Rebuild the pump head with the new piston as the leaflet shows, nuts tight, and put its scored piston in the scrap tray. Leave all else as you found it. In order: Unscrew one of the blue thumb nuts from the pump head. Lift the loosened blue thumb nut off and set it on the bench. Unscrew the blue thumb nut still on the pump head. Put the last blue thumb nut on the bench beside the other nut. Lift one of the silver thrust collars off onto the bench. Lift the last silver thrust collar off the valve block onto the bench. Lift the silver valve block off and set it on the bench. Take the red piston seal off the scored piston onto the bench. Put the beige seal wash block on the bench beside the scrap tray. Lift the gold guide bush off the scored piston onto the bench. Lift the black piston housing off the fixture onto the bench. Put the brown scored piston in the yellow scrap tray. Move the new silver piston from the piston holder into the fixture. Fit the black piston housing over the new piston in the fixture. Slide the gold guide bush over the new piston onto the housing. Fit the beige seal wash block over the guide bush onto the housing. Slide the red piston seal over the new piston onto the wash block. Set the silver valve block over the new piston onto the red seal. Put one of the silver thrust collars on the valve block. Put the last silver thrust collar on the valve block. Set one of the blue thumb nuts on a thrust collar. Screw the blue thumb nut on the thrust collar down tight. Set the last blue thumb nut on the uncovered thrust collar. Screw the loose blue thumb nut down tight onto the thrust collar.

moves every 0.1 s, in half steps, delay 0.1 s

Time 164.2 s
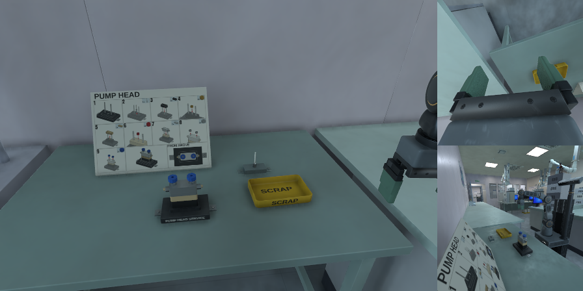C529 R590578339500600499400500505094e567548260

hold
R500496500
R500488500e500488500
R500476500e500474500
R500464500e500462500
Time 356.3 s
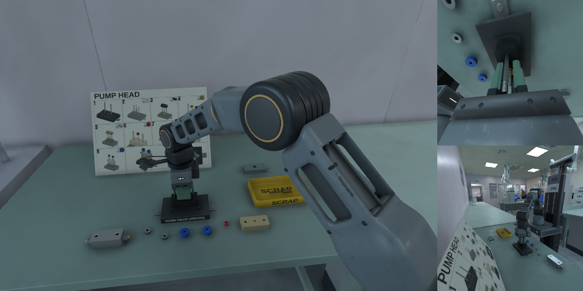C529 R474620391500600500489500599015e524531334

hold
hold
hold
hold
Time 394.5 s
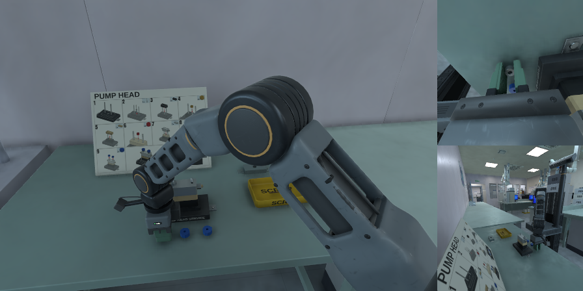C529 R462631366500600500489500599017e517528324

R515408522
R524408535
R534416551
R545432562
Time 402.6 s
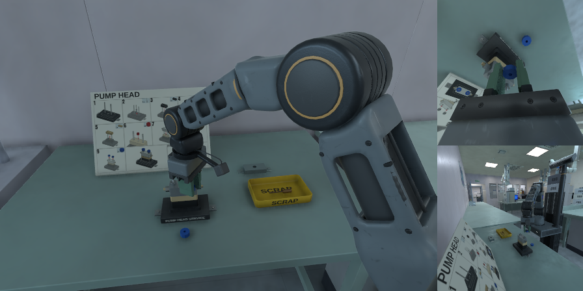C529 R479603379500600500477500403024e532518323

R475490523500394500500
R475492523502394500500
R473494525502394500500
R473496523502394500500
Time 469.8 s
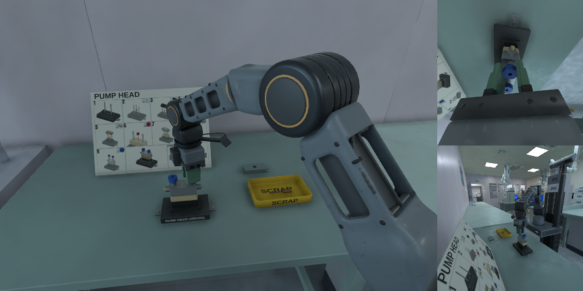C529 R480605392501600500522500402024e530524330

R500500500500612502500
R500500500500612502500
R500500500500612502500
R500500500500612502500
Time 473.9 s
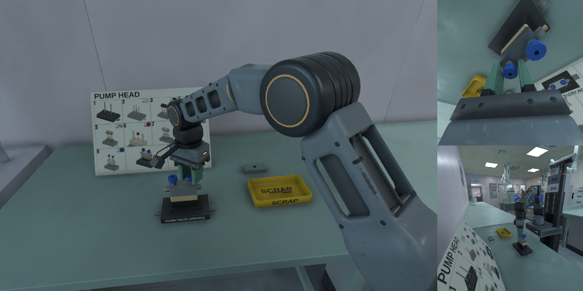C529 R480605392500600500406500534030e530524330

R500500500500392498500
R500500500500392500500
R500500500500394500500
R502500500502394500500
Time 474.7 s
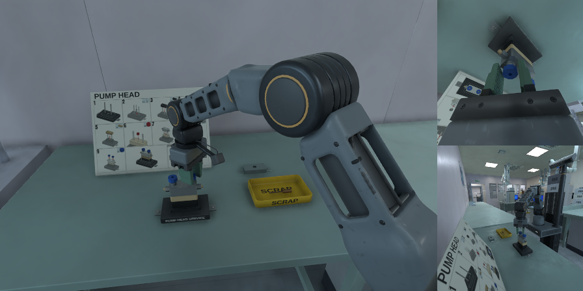C529 R480605392500600500469500405030e530524330

R500500500502394500500
R500500500500394498500
R500498500500400498500
R500500500500436500500
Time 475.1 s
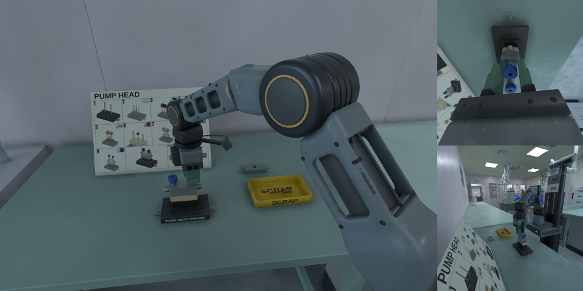C529 R480605392500600500544500410030e530524330

hold
hold
R500500500500500500470
hold
hold
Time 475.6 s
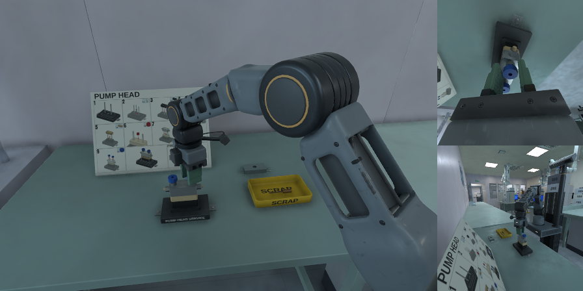C529 R480605392500600500553500415030e530524330

hold
hold
hold
R500500500500508500500
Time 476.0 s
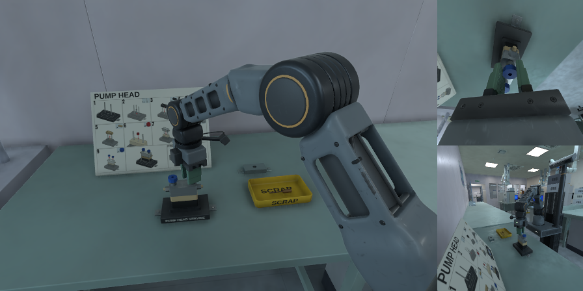C529 R480605392500600500553500415024e530524330

R500500500500544500500
R500500500500584500500
R500500500500604500500
R500500500500606500500
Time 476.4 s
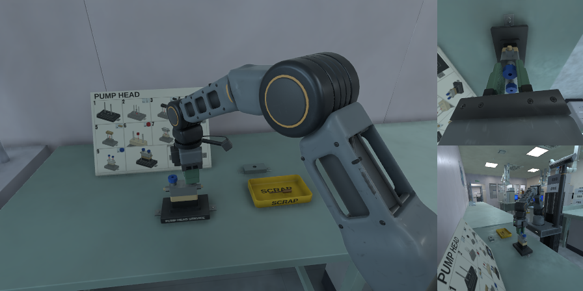C529 R480605392500600500504500400024e530524330

R500500500500606500500
R500500500500608502500
R500500500500608502500
R500500500500606502500
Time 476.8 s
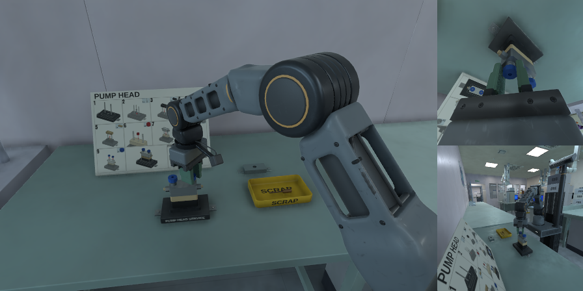C529 R480605392500600500431500428024e530524330

R500500500500606502500
R500500500500606502500
R500500500500608502500
R500500500500608502500
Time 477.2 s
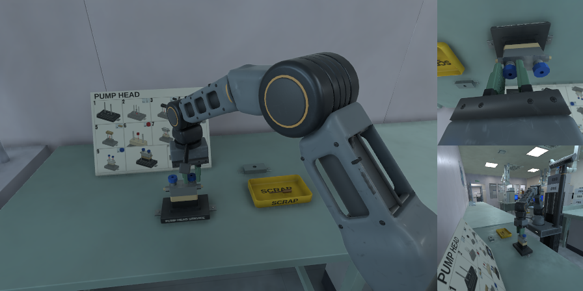C529 R480605392501600500400501499024e530524330

R500500500500608502500
R500500500500606502500
R500500500500606502500
R500500500500606502500
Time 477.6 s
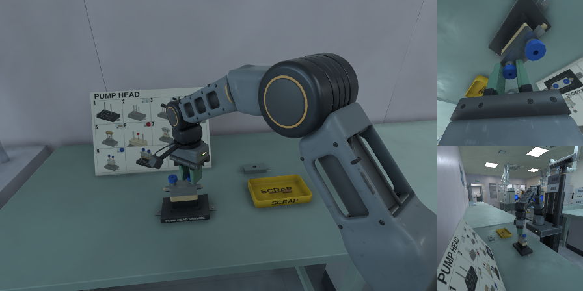C529 R480605392501600500429501571024e530524330

R500500500500608502500
R500500500502608502500
R500500500502608502500
R500500500502606502500
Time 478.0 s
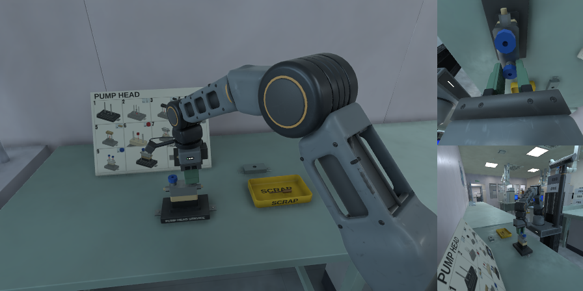C529 R480605392501600499502501600024e530524330

R500500500502606502500
R500500500502600500500
R500500500500564500500
hold
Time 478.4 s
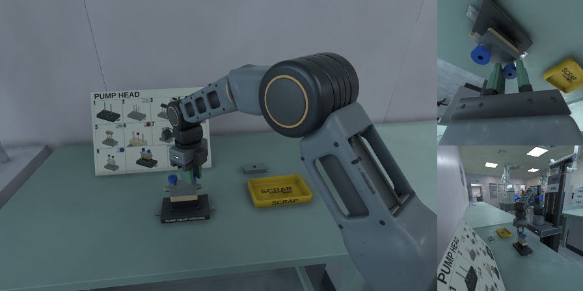C529 R480605392500600500563500577024e530524330

hold
hold
R500500500500500500510
R500500500500500500506
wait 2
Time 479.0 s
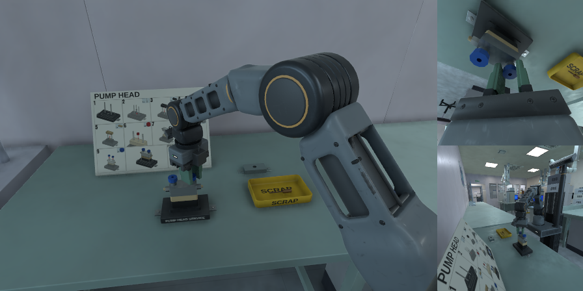C529 R480605392500600500564500577029e530524330

hold
hold
hold
hold
R500500500500476500500
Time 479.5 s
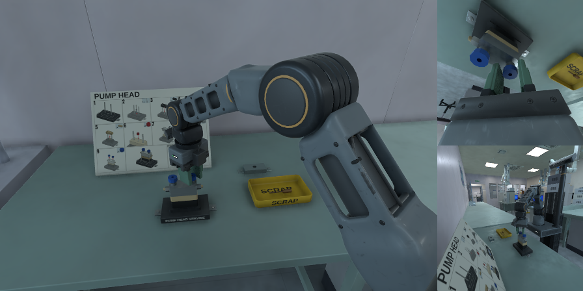C529 R480605392500600500564500577030e530524330

R500500500500434500500
R500500500502404500500
R502498500502394500500
R502498500500394500500
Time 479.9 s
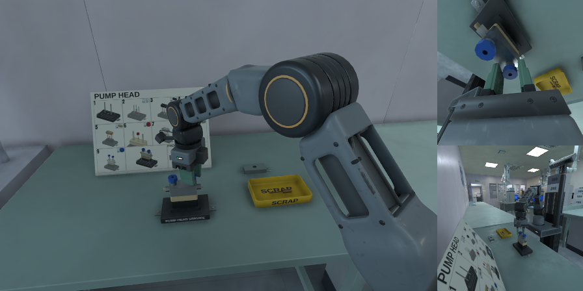C529 R480605392500600500517500598030e530524330

R500500500500394500500
R500500500500394500500
R500500500500392500500
R500500502500392500500
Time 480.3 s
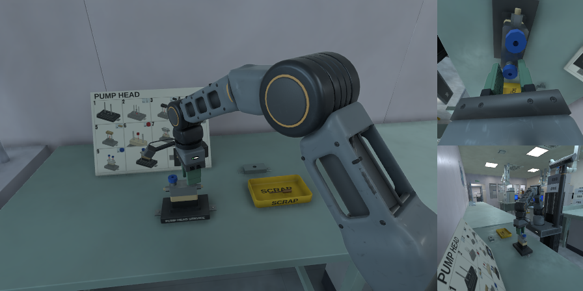C529 R480605392500600500442500581030e530524330

R500500500500392498500
R500500500502394500500
R500500500502394500500
R502500500500394500500
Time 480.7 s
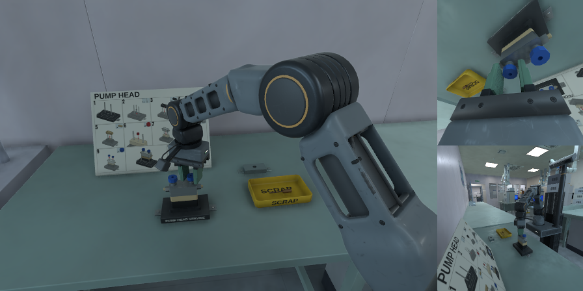C529 R480605392500600500401500515030e530524330

R500500500500394498500
R500500500500392500500
R500500500500392500500
R500500500500394500500
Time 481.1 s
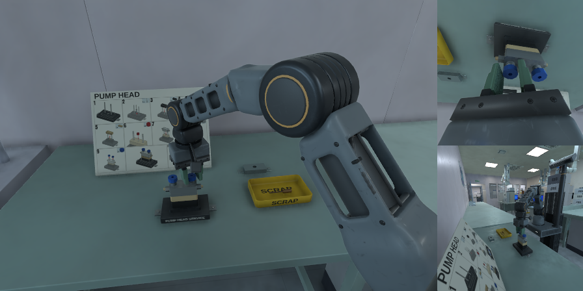C529 R480605392500600500421500439030e530524330

R500500500502394500500
R500500500502394500500
R500498500500394498500
R500500500500392498500
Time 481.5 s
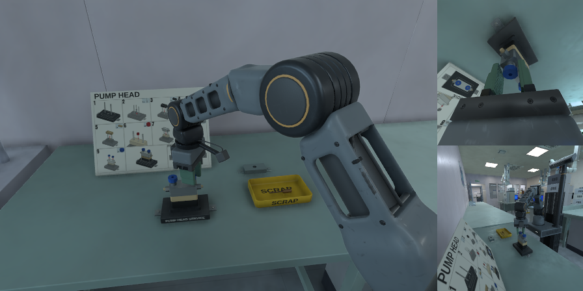C529 R480605392500600500488500401030e530524330

R500500500500392500500
R500500500500418500500
R500500500500460500500
hold
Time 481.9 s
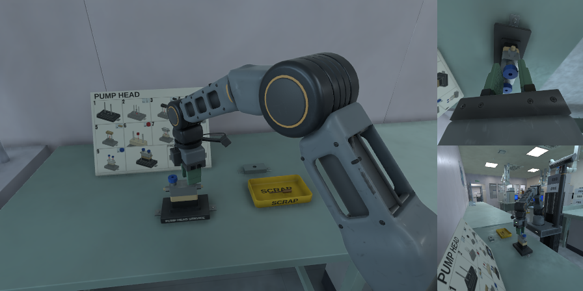C529 R480605392500600500552500414030e530524330

hold
R502498500500502500470
hold
R500500500
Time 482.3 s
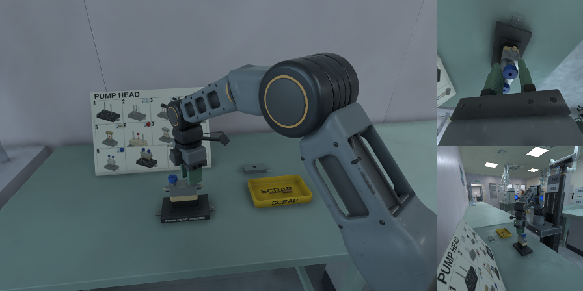C529 R480605392500600500553500415030e530524330

hold
hold
hold
R500500500500522500500
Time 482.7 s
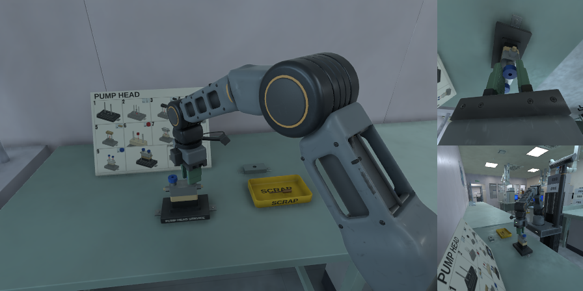C529 R480605392500600500553499415024e530524330

R500500500500564500500
R500500500500594500500
R500500500500602500500
R500500500500602500500
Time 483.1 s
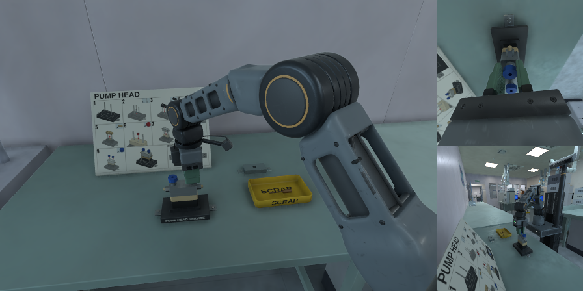C529 R480605392500600500505500400024e530524330

R500500500500602500500
R500500500500604500500
R500500502500604500500
R500500502500604502500
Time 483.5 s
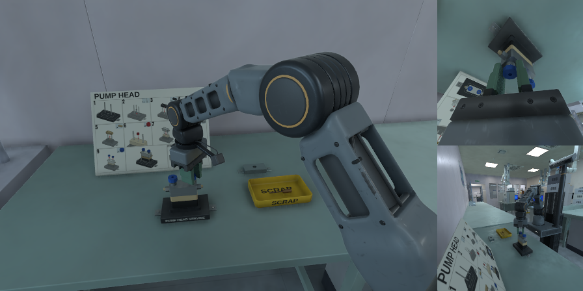C529 R480605391500600500434500425024e530524330

R500500502500604502500
R500500502500604502500
R500500502500604502500
R500500502500604502500
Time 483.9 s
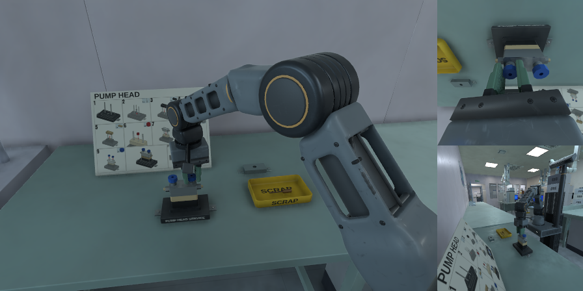C529 R480605391501600500400501492024e530524330

R500500502500602502500
R500500502500602502500
R500500502500604502500
R500500502500604502500
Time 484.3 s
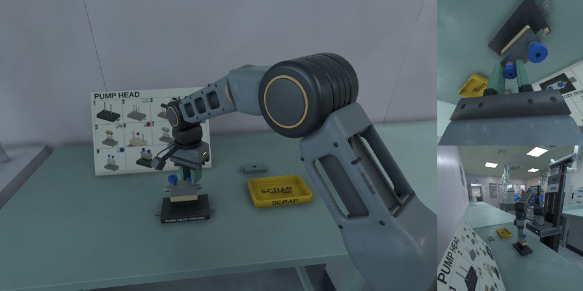C529 R480605391501600500423501563024e530524330

R502500502500604502500
R502500500500582500500
R502500500500544500500
hold
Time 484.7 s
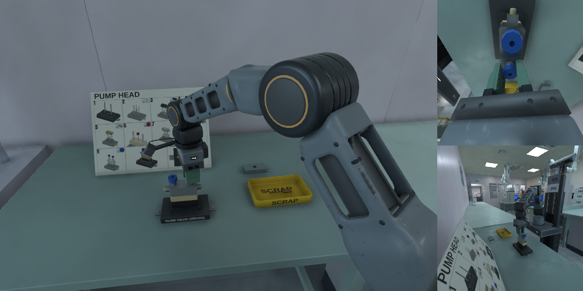C529 R480605392500600500475500597024e530524330

hold
R500500500500504500510
R500500500500504500507
hold
hold
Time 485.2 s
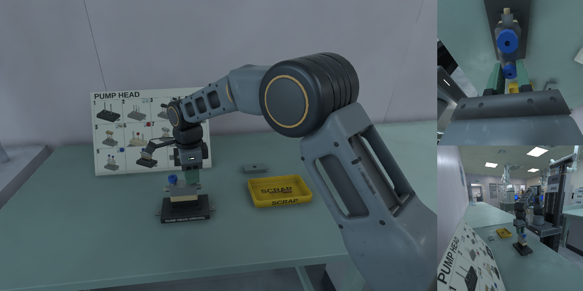C529 R480605392500600500477500597025e530524330

hold
hold
hold
hold
R500478500
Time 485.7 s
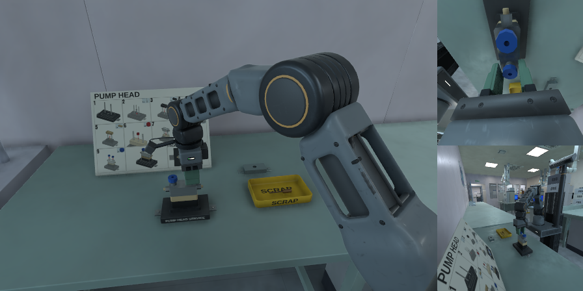C529 R480605392500600500478500598031e530524330

R500456500500500500529
R502438500
R502434500
R500442500
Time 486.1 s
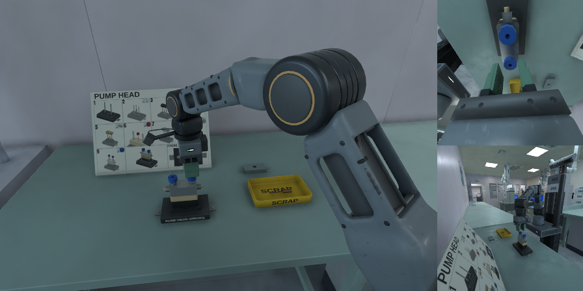C529 R480595392500600500478500598040e532521328

R500458500
R500478500
hold
hold
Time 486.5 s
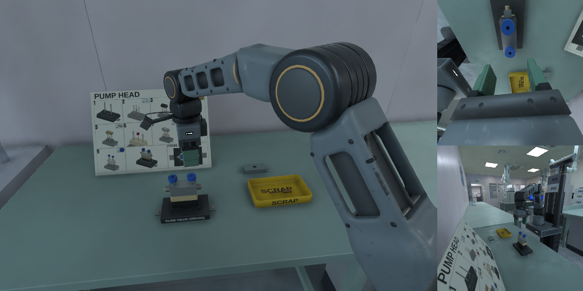C529 R480587392500600500478500598060e532520327

hold
hold
hold
hold
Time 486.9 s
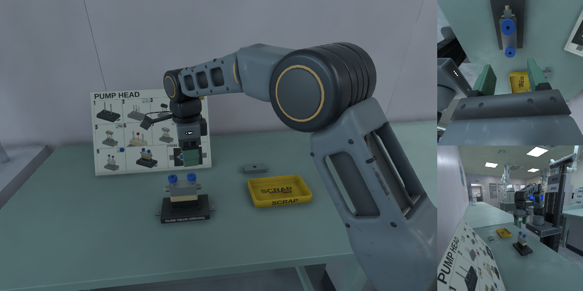C529 R480588392500600500478500598060e532521327

hold
hold
hold
hold
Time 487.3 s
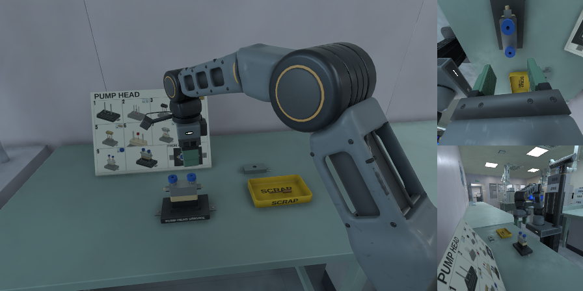C529 R480588392500600500478500598060e532521327

done
